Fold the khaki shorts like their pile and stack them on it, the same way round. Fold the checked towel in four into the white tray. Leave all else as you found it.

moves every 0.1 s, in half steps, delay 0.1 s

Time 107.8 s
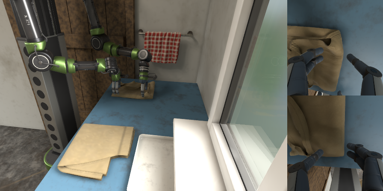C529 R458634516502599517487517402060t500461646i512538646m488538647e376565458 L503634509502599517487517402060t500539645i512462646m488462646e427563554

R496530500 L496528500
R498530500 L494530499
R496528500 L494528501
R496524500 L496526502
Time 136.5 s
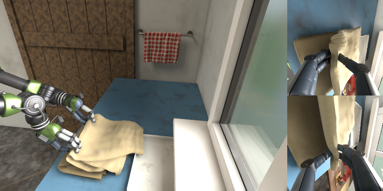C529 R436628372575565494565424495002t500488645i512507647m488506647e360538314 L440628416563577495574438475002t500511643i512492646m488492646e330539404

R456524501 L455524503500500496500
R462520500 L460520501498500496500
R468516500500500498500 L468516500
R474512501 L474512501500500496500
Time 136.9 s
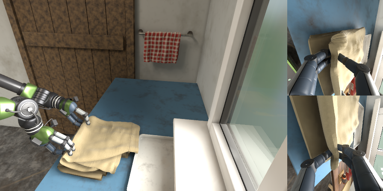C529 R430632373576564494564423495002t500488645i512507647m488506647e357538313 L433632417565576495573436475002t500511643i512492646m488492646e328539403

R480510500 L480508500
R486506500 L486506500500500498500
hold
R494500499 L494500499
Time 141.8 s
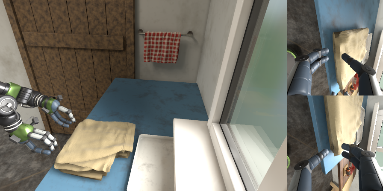C529 R410630375577564494564423495033t500475645i512524647m488524647e351540307 L414630419566575495572435475032t500525646i512476646m488476647e322535389

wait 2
R500498498t500496500i500504500m500504500 L500498498t500504500i500496500m500496500
R500496496502502500500t500495500i500505500m500505500 L500494496502504500500t500505500i500495500m500495500
R505490493504506502500 L503490494504508500500i500496500
R507486491506510503500 L505486491504514500500
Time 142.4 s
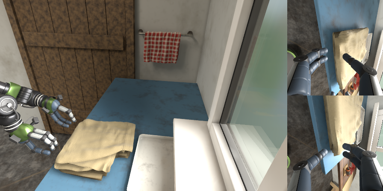C529 R410630375577564494564423494040t500471645i512528647m488527647e351540307 L414630419566575495572435474040t500529646i512472647m488473647e322535389

R512480487507516505500 L509482489506520501500
R516476486509518505500 L512478485506526501500
R520472480513524508500 L514472482508532501500
R523466476515528510500 L517466478510536501500
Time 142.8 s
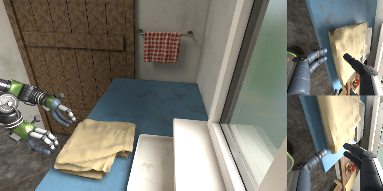C529 R412627373574566491565425486042t500470645i512529647m488529647e350540305 L415627417565576490568437464042t500530646i512471647m488471647e322535388

R527462473519532510500 L519462474514542502500
R530458469521534510500 L522460470514546502500
R532456467521536510500 L524458469516548502500
R532456467521538512500 L526456469516550504500
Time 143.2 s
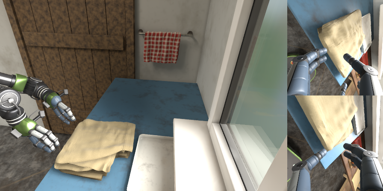C529 R416622369568572486565432467042t500470645i512529647m488529647e349540301 L419622413561577481559440445042t500530646i512471647m488471647e322535390

R534456468523538511500 L526456469518550504500
R534456468523538511500 L526456469518548504500
R534458466523538511500 L526458469518548504500
R532458465523538511500 L524458467519546506500
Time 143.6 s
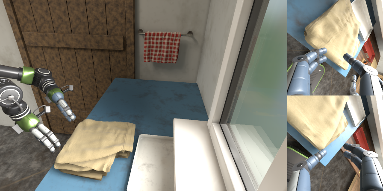C529 R422615363559578482560442446042t500470645i512529647m488529647e348540299 L423615408553581473542448426042t500530646i512471647m488471647e323536394

R532458465523538509500 L524458467519546506500
R532458465525538509500 L524458467521546506500
R534460466525538509500 L524460467521544506500
R534462466525536509500 L526460465523544507500
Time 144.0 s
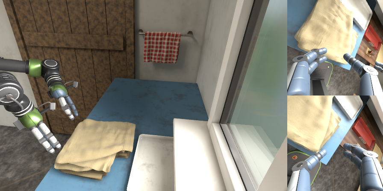C529 R427608358550584481550453427042t500470645i512529647m488529647e346540297 L426609402542586471523458412042t500530646i512471647m488471647e325538399

R534462466523536507500 L526462465524542505500
R532462465523536507500 L526462465526542505500
R532464465523536507500 L524462465526540505500
R532464465525536507500 L524462465526538505500
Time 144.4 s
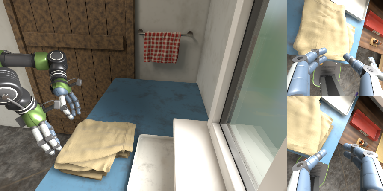C529 R433603353543589483536466413042t500470645i512529647m488529647e345540297 L431603397533591474503471404042t500530646i512471647m488471647e330539404

R532466465525536507500 L522464464528536505500
R532466463526536505500 L524466465528536503500
R532466463526536505500 L524466465530534503500
R530468463526536505500 L524466465530534501500
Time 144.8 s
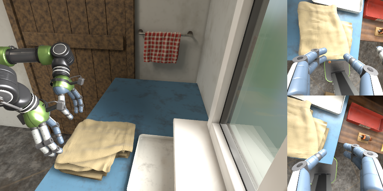C529 R438597347536593488519481404042t500470645i512529647m488529647e345540297 L435598392526595482484486402042t500530646i512471647m488471647e337540407

R532468465528536505500 L524468465530530501500
R530470465528536505500 L522470464530530499500
R532470465528534503500 L522470464532528500500
R532472465526534503500 L522470464532528498500
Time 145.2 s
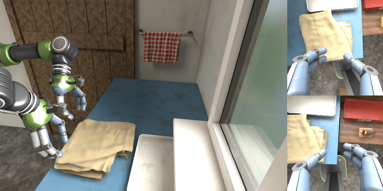C529 R443593342531595496499496400042t500470645i512529647m488529647e344540297 L439593386523597494467502406042t500530646i512471647m488471647e344540409

R532472463526534503500 L522472462532526498500
R530474463526534501500 L522474462533524496500
R530474463528534501500 L522474462533522496500
R530476465528532501500 L520476464533522494500
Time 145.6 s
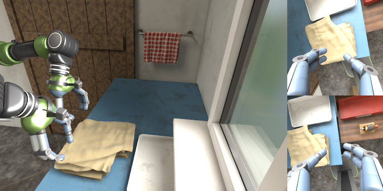C529 R449588337530595504481510402042t500470645i512529647m488529647e344540297 L443589381525596509454520413042t500530646i512471647m488471647e352540407

R530478465528532501500 L520476464533520492500
R530478465528532499500 L520478464531518490500
R530480465528532499500 L522480464531516490500
R530480465528532499500 L520482464532516488500
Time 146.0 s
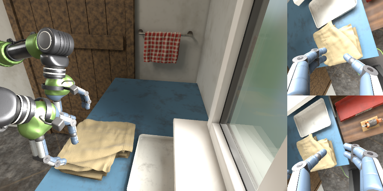C529 R454585331530594514464525410042t500470645i512529647m488529647e344540298 L447585376531592523446537424042t500530646i512471647m488471647e357539404

R530482465528532499500 L520482464532514486500
R530484465527530497500 L520484464532512486500
R528486465527530497500 L520486464530510483500
R528488465527528495500 L520488466528510483500
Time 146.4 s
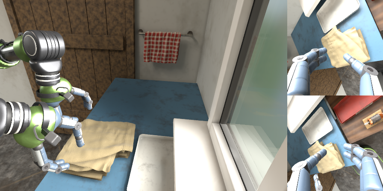C529 R459582326534591523449538423042t500470645i512529647m488529647e345540298 L450582370539585536444553436042t500530646i512471647m488471647e361538400

R528488467527528495500 L518490468526508483500
R526490471525526495500 L517492472524508483500
R521492476521522496500 L515494476520506484500
R519494478519518496500 L512494479516504486500
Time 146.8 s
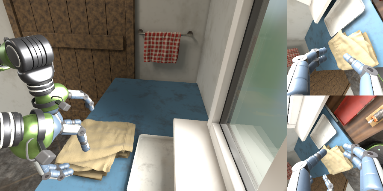C529 R464581321540586531440550438042t500470645i512529647m488529647e345540298 L454581365549574546447567448042t500530646i512471647m488471647e364537396

R514496483514514498500 L510496483514502487500
R512498487512512497500 L508498487509502489500
R507498491508510499500 L505498491507502493500
R505498494 L503498494505502494500
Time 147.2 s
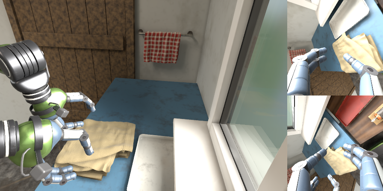C529 R467580318544583534436555447042t500470645i512529647m488529647e345540298 L456580363554567550451574454042t500530646i512471647m488471647e365537394

R500498498502504498500
hold
hold
hold
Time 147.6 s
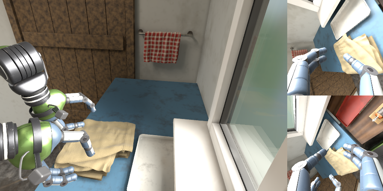C529 R467580317545582535435557450042t500470645i512529647m488529647e345540298 L457580362555566551452576455042t500530646i512471647m488471647e365536393

hold
hold
hold
R498498504 L496500504
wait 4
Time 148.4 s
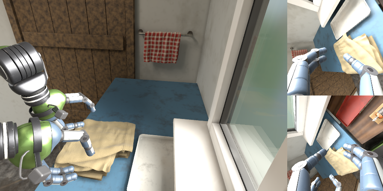C529 R467580318545582535435557450042t500470645i512529647m488529647e344540298 L456580362556566551452576455042t500530646i512471647m488471647e365537393

B501501501
B506505506
B513510512
B520516519
B526521526
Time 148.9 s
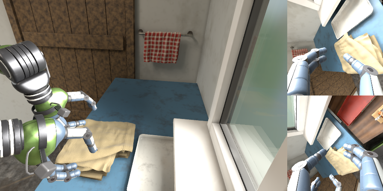C529 R469580321545582536436557449042t500470645i512529647m488529647e348540301 L458580365555565552453576455042t500530646i512471647m488471647e366536396

R505500507 B532526532
B538531537
B543535542
B547539547
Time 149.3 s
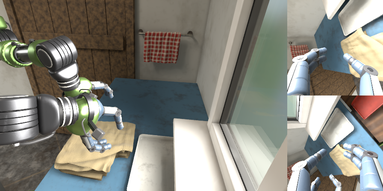C529 R484580345541582539440557443042t500470645i512529647m488529647e364540313 L469580388550565557457576451042t500530646i512471647m488471647e374537410

B550542550
B553545553
B555547556
B557548558
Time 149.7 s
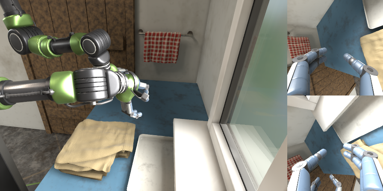C529 R503580385535582544449557436042t500470645i512529647m488529647e389540337 L482580426542565563464576445042t500530646i512471647m488471647e385537434

B557549558
B557548557
B556548556
B554546554
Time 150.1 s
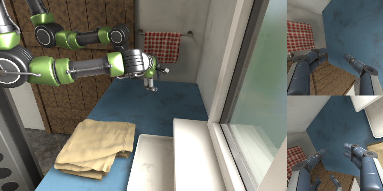C529 R518580435527582550460557428042t500470645i512529647m488529647e412540369 L490580472531566569474575440042t500530646i512471647m488471647e393537464

R496498500 B552544552
B548540549
B544536545
B539532539
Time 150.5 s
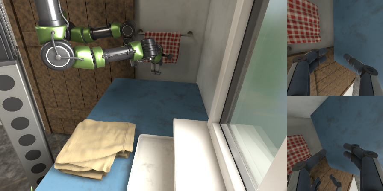C529 R524580483520582553471557423042t500470645i512529647m488529647e429540401 L491580515520566573483575437042t500530646i512471647m488471647e396537492

B535528534
B529524528
B523518522
B516512515
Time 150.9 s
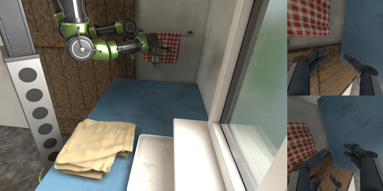C529 R523580515514582555479557420042t500470645i512529647m488529647e438540424 L488580543512566574490575435042t500530646i512471647m488471647e396537511

B509507509
hold
hold
hold
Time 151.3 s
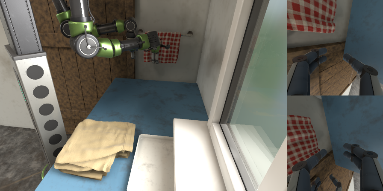C529 R523580525513583555482556419042t500470645i512529647m488529647e440540431 L486580552510566575492575435042t500530646i512471647m488471647e395537517

hold
hold
hold
hold
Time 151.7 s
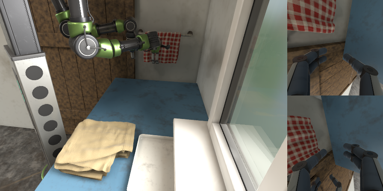C529 R523580523513582555482557420042t500470645i512529647m488529647e440540431 L486580551510565575491576435042t500530646i512471647m488471647e396536517

hold
hold
hold
hold
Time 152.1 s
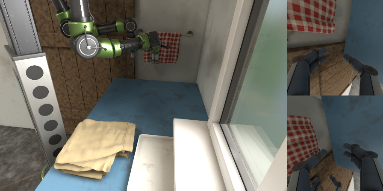C529 R523580524513582555482557420042t500470645i512529647m488529647e440540431 L486580551510566575492575435042t500530646i512471647m488471647e396537517

hold
hold
R500496502 L500496502
R504490504 L500490502
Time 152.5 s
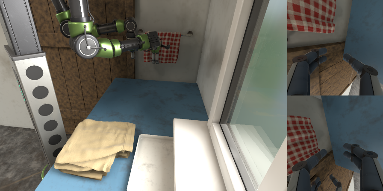C529 R523580524513582555482557420042t500470645i512529647m488529647e440540431 L486580551510566575491576435042t500530646i512471647m488471647e396537517

R511480511502498500500 L504482502
R518472520 L509474505
R525462529504496498500 L515466510
R532454536 L518458514
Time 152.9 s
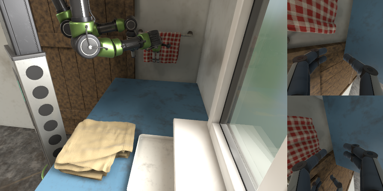C529 R524578525512582556482557420042t500470645i512529647m488529647e442540432 L487578552510566575492576435042t500530646i512471647m488471647e397536517

R536450540504496498500 L520454518
R537448543504496498500 L522452521
R537450545504496498500 L522452521
R537452545504496500500 L522452523
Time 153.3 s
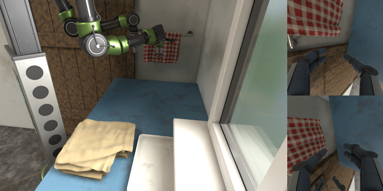C529 R530571531512581558484559421042t500470645i512529647m488529647e449540437 L490572554510566575491575435042t500530646i512471647m488471647e401535518

R539452547504496498500 L522454523
R539452549504496498500 L521456525
R538454551504496498500 L523456525
R536456551504496498500 L523458527
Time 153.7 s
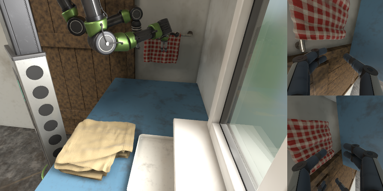C529 R536563539511579560486561422042t500470645i512529647m488529647e457538443 L494564558510566575491575435042t500530646i512471647m488471647e406533519

R536458551504494498500 L521458529
R536458551506494499500 L521460529
R536460552 L521460529498498500500
R536462552504496500500 L521462529
